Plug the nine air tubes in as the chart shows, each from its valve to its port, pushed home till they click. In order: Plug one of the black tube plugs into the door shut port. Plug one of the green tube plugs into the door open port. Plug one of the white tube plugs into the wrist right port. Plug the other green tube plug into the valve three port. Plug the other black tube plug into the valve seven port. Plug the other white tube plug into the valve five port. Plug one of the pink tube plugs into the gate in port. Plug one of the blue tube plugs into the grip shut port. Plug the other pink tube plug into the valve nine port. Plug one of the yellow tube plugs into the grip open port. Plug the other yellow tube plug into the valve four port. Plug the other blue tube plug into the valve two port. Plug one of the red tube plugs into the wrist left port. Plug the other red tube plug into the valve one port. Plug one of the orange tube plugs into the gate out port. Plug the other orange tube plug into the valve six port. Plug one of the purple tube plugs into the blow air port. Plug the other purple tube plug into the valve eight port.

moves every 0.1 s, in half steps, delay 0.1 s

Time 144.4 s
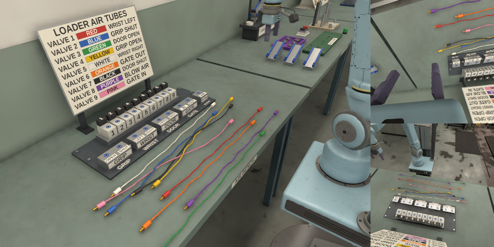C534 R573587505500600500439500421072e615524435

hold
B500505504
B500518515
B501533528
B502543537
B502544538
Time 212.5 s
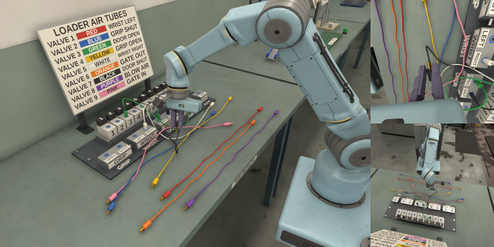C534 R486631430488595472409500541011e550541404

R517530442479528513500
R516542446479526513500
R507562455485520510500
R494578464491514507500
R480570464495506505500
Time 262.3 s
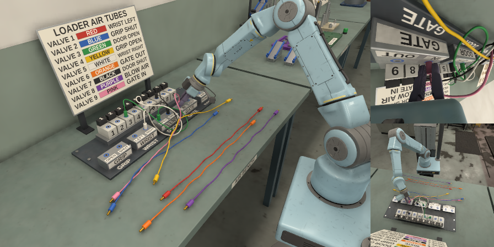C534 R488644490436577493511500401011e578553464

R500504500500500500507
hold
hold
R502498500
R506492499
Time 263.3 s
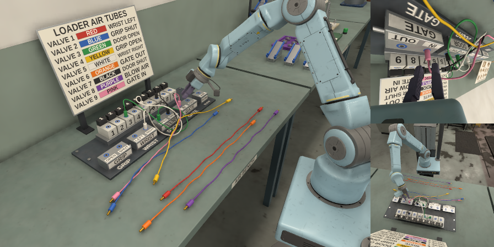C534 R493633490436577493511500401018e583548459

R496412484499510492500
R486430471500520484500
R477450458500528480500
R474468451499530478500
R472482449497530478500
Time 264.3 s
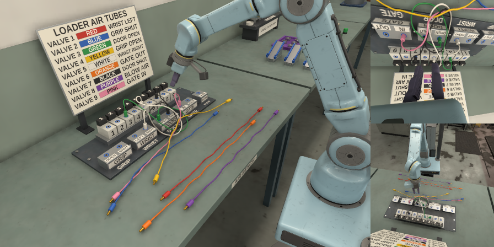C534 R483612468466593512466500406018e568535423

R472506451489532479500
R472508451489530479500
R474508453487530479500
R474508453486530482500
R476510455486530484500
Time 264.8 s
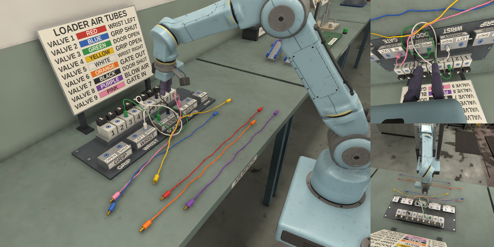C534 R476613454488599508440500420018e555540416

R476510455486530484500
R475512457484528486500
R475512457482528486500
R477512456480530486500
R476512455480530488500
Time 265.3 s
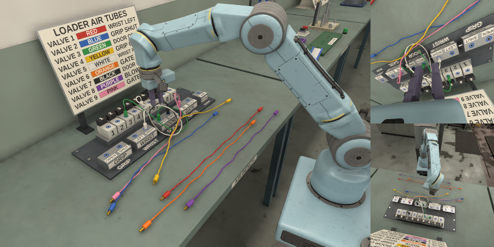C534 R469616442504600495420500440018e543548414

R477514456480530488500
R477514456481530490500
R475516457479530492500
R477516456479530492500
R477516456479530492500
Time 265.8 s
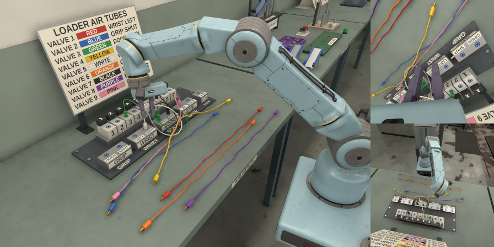C534 R463620429509596474406499466018e535557415

R476516455477530495500
R477518456477528497500
R477520458478530499500
R477520456478530499500
R477520456478530501500
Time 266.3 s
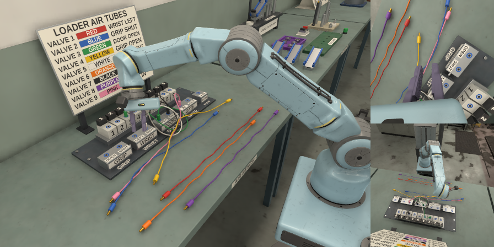C534 R456625417502588453400500495018e531562415

R475524457478530503500
R477526456478530503500
R477528456478530505500
R477532456479530507500
R476534455479530507500
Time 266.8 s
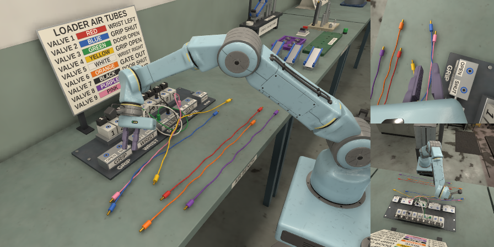C534 R449632404484576437403500524018e530562413

R476538455479528509500
R479540458481526508500
R484538468485522508500e493506489
R491532477491516505500
R496526484496508502500
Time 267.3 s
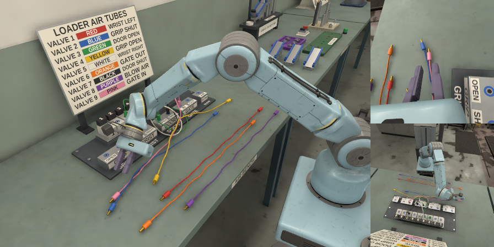C534 R444642393464563431412501547018e528564411

R497518490
R499510494
R500502498500500502500
hold
hold
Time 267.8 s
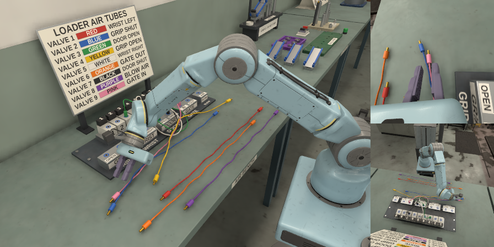C534 R444646391462562431413500549018e527565410

R497506492500502500500
R492512483
R486522471500504498500
R484528470
R489530475498504500500
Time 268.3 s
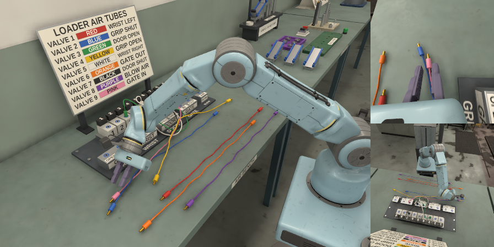C534 R442648388461562432414500550018e526567408

R495526489
R500516498
R500510500
R495506505
R489502507
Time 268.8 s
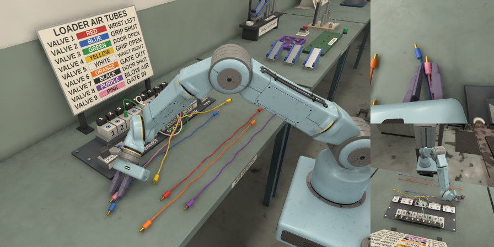C534 R440654385459561432415501552018e523570407

R487500508
R489500507
hold
R498502502
R500506500
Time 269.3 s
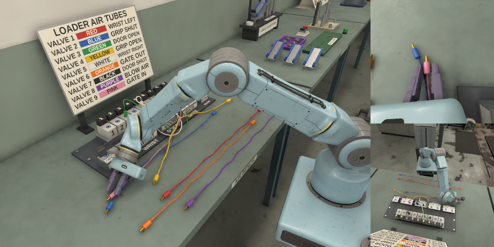C534 R438655386459561432415501552018e522572408

R502510498
R502508498
hold
R500506500502500500482
hold
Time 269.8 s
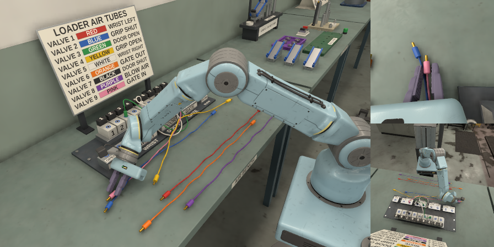C534 R438655386459561432415501552018e522573408

hold
hold
hold
hold
hold
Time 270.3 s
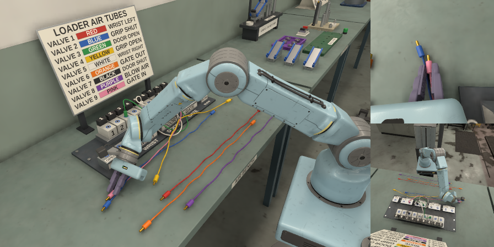C534 R438655386459561432415501552011e522573408

hold
hold
hold
hold
R500504500500500500510
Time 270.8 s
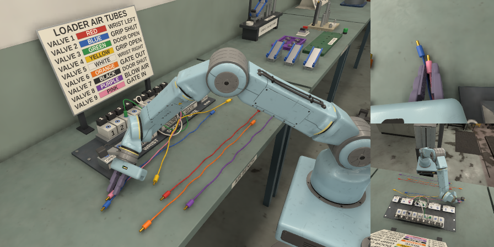C534 R438655386459561432415501552011e522573408

R500500500500500500507
R500488500500498500500
R502474498500494500500
R501460494502488500500
R501456492502482500500
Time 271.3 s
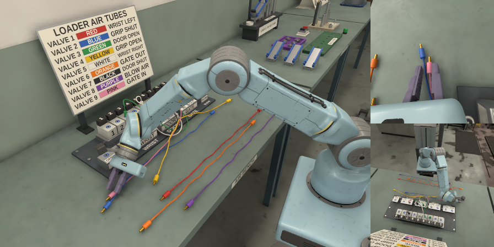C534 R438651386462561431413501549019e522572408

R499466490500486500500
R499486494500494500500
hold
R500502498
hold
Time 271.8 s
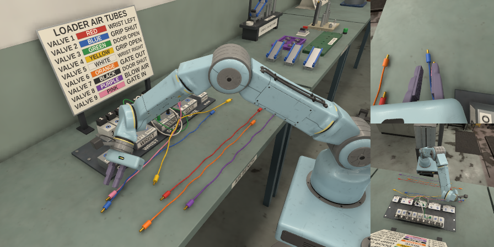C534 R438645384467561428409501542019e523570407

hold
hold
R497506490
R495512478
R492524467500502500500
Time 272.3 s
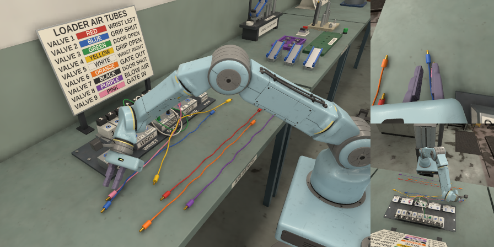C534 R438647383467561428409501542019e523571407

R490532465
R493532473500502500500
R496528486
R498518496
R500512500
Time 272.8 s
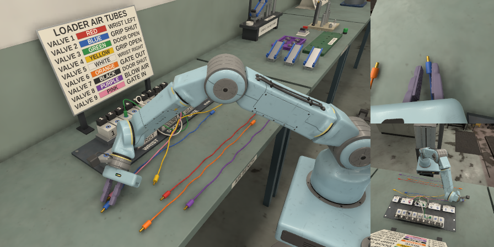C534 R436654376466561429410501543019e520575404

R504506500
R508502497
R509500495
R509500495
hold
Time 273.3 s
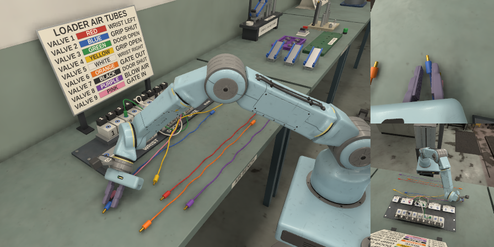C534 R438655375466561429410501543019e520575403

R500502500
hold
R498504502
hold
hold
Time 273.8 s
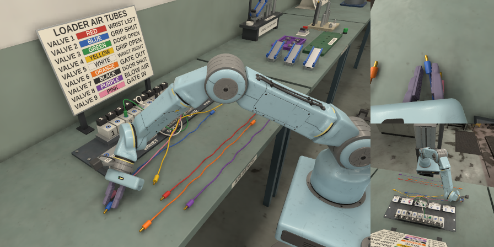C534 R438656375466561429410501543019e520575403

R500502500500500500481
hold
hold
hold
hold
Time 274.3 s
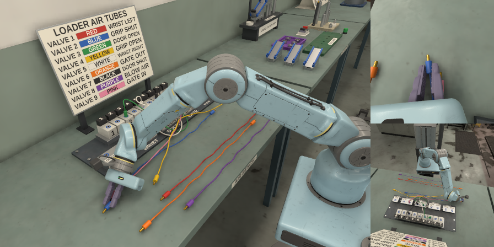C534 R438656375466561429410501543012e520575404

hold
R500488500
R500472502502498498500
R500456504509496495500
R503448506519494492500
R503438508527490489500
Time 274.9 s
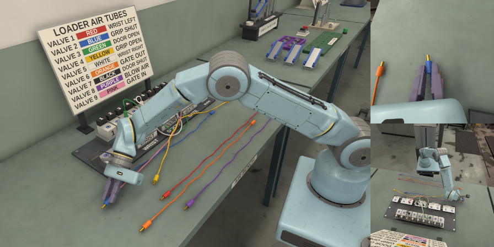C534 R438651376468564430409501542011e522572402

R504434514531488488500
R504436518533488488500
R506438519533488488500
R507442521533488488500
R507446523533488488500
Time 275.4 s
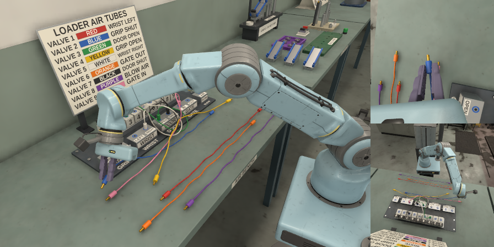C534 R439633380483584449405500532011e525566394

R509450527533488490500
R510454531533488492500
R510458535533488492500
R511464541535488492500
R514472547535488492500
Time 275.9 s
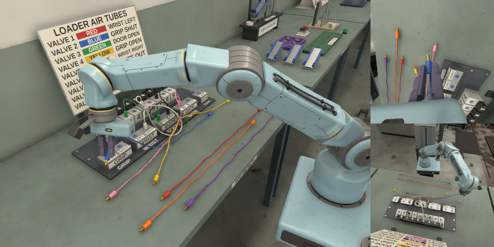C534 R442619388495597476402500521011e525566390

R516478548534488494500
R516486550534488494500
R516492552536488496500
R515498557536486496500
R513502557534486496500
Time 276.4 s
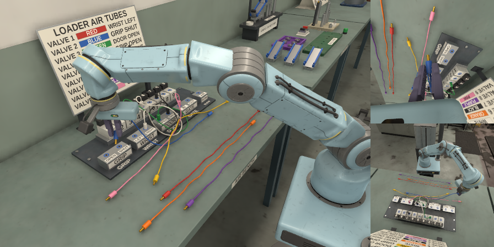C534 R446614402501600509400500509011e526565387

R505510560534488498500
R497520557536488500500
R484530554536488500500
R476536551536488502500
R469546544534488502500
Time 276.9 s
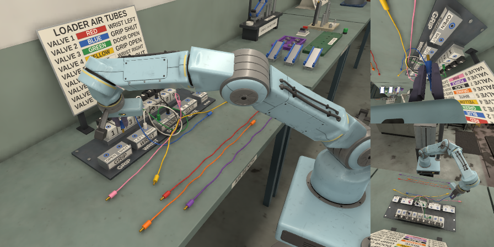C534 R446617418499591541400500497011e526566383

R468556538532488502500e475550475
R469564530522492501500
R476566521510496501500
R484554514
R493538505
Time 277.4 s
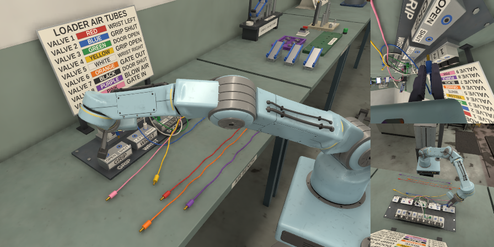C534 R438632427494579561401500489011e520578379

R496522500
hold
R500502500
hold
R500502500
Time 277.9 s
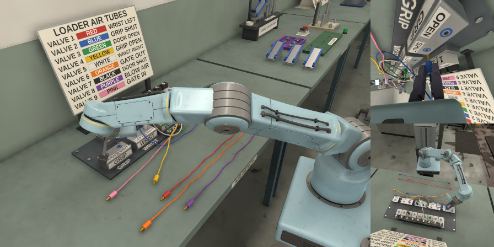C534 R437638428493579561401500489011e518581380

hold
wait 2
R500504500502500502500
R500510502
R500514500502498502500
R500516500
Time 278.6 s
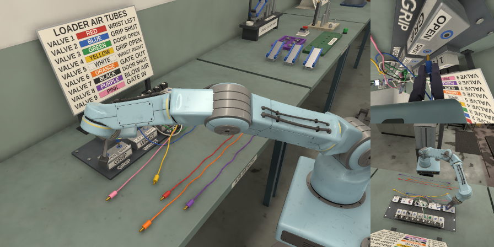C534 R437639428493579561401500489011e518582379

R500520498
R500526500
R500536502
R500534502
R500532502
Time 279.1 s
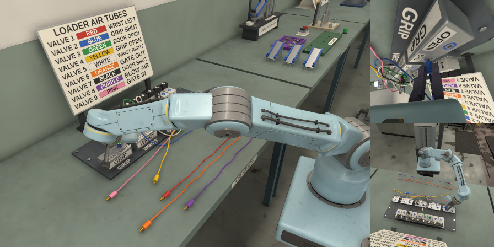C534 R437643428492578562401499488011e518583378

R500524502
hold
hold
R500514502498500500500
R500506502500500500510
R500504502500500500507
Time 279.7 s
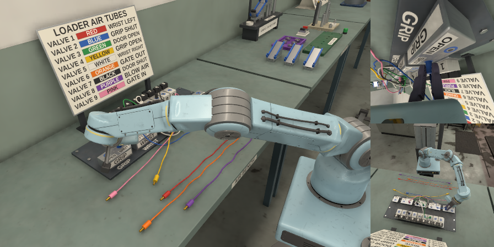C534 R437644428491577563401498488011e518583377

hold
hold
R500498500
R498490496
R497480488
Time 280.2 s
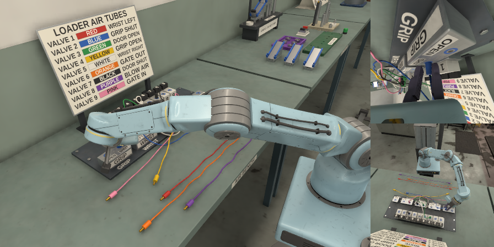C534 R437644428491577563401498488018e518584377

R498462480
R501444476
R504422479
R502406486498502500500
R503418494488506499500
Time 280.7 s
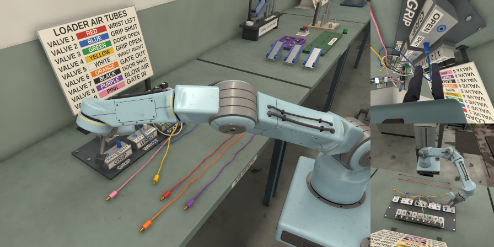C534 R437628423491577563401498488018e520579376

R505436495478510499500
R507450491471514497500
R510462483468514498500
R509478475466514500500
R510488467466516500500
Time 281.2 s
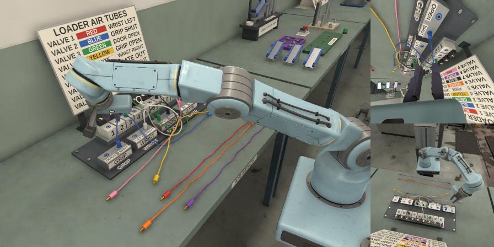C534 R439613420498590543400498499018e520576386

R508500465468516500500
R504512467468516502500
R502516468466514504500
R503520471466514504500
R501522474466516504500
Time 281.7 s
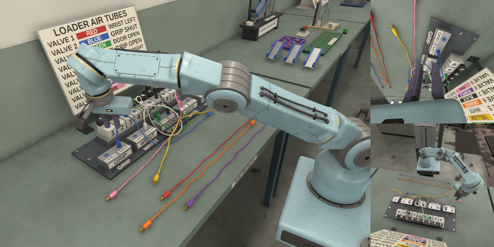C534 R440614410500599513401499514018e520575392

R499524474466516506500
R499524476469514508500
R499522478469514508500
R500524480469516510500
R502526482469516510500
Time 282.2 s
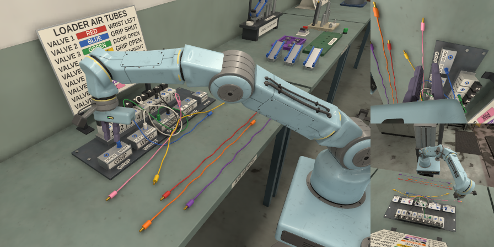C534 R440621403494598483404500529018e523570395

R506528481469514512500
R504530483469514512500
R504530481469514514500
R504532483469514514500
R504532485471514514500
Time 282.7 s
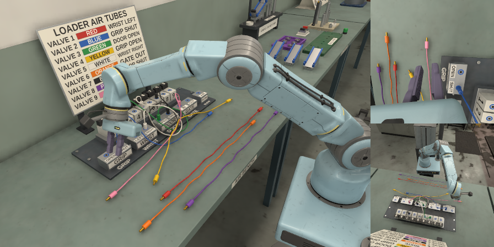C534 R441629398479588457410500543018e528563399

R503534488472514516500
R503538488472514517500
R503538488472516517500
R503536490476514515500
R503534492482512514500
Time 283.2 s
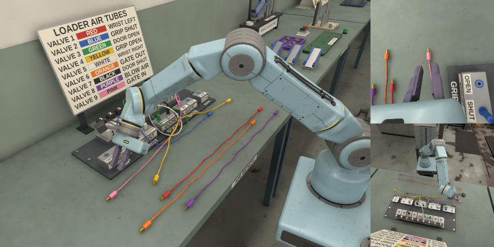C534 R442639395460569440417500556018e530561405

R501526492487506510500
R501522492493502505500
R498516496
R500508498
R500502498
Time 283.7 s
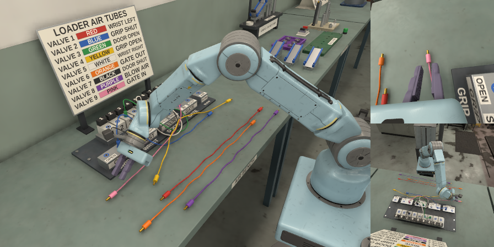C534 R442645393453562437420500560018e529563410

hold
hold
R495506491
R490514481
R484528470
R482536468500502500500
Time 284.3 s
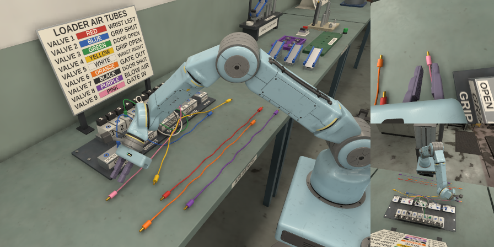C534 R441647391453562437420500559018e527564409

R487536477
R495528489
R498520498
R500512500
hold
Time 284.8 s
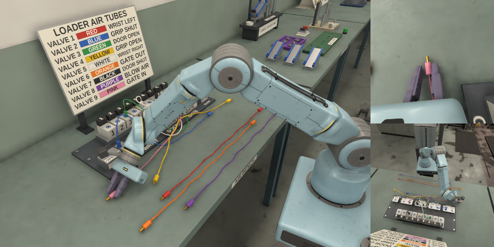C534 R438655386453562437420500560018e523570407

R500502500
R500502500500500498481
hold
hold
hold
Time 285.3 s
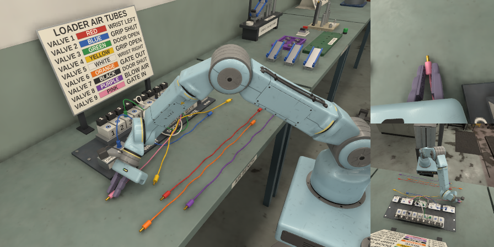C534 R438656386453562437420501560013e523570407

hold
hold
hold
R500488502
R502470504502498498500
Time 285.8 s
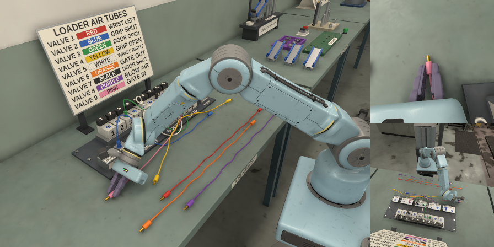C534 R438656386453562437420501560011e523570407

R505450511505494495500
R509434521511488493500
R514422535517482488500
R518414546523478487500e519472490
R521418554525476487500e516478496
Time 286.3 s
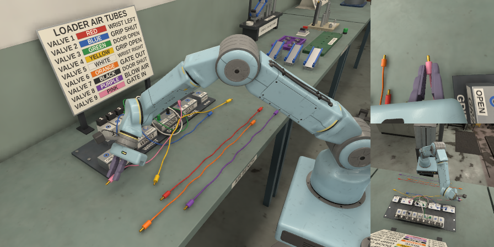C534 R440641391462569438415501553011e528563405

R523422560525476487500e511486507
R526430567525476487500
R528436569527474489500
R528448569527474491500
R529456571527476493500
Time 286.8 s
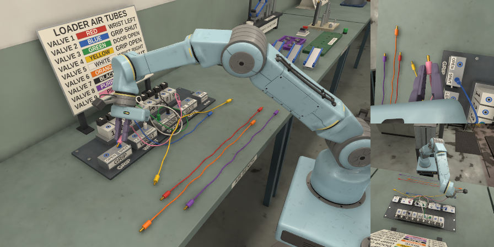C534 R447621408484586451405501532011e531559407

R529464577527476493500
R531470577528476495500
R532478579528476495500
R532480579528474497500
R529486577528474499500
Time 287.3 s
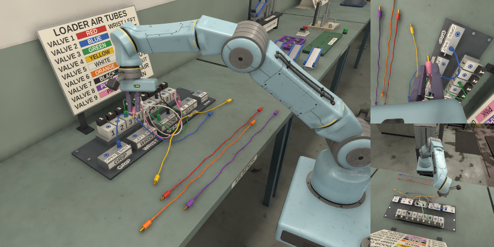C534 R455611429498596473400500510011e533559413

R532488579528474501500
R534492579528476501500
R534494581529476503500
R532494583529476505500
R532496583529476505500
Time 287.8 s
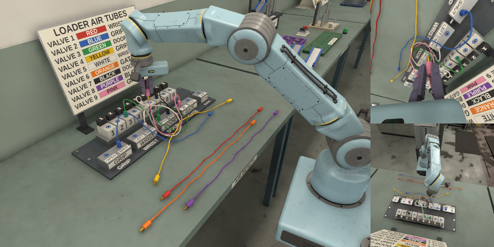C534 R464608450500600499401500485011e537554415

R532500581529476507500
R532500581527476509500
R532502585527476509500
R531506587527476511500
R529510589526476513500
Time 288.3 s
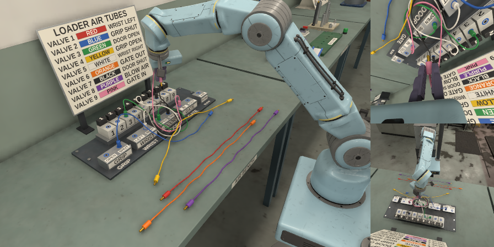C534 R473608474490596525407500463011e546547418

R527514593526476513500
R520522596524476513500
R512532597524476515500
R501550591522478517500
R493564579518480516500
